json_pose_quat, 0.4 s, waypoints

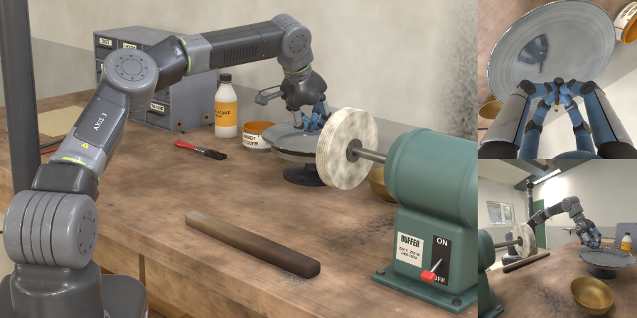R 472 582 141, 26 44 -86, 50 70 51, 8, tips 0 -12 145, 13 3 144, 3 12 145, -10 -4 145. Camera 322 -1141 632, -1 95 -32, 100 1 0
{"arm": {"position": [0.472, 0.582, 0.141], "rotation": [0.058, 0.286, 0.920, 0.259], "gripper": 0.008, "thumb": [0.000, -0.012, 0.145], "index": [0.013, 0.003, 0.144], "middle": [0.003, 0.012, 0.145], "ring": [-0.010, -0.004, 0.145]}}

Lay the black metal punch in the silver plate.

{"arm": {"position": [0.470, 0.593, 0.106], "rotation": [0.048, 0.287, 0.926, 0.239], "gripper": 0.000, "thumb": [0.002, 0.001, 0.138], "index": [-0.005, -0.011, 0.132], "middle": [-0.011, -0.009, 0.131], "ring": [0.009, 0.012, 0.132]}}
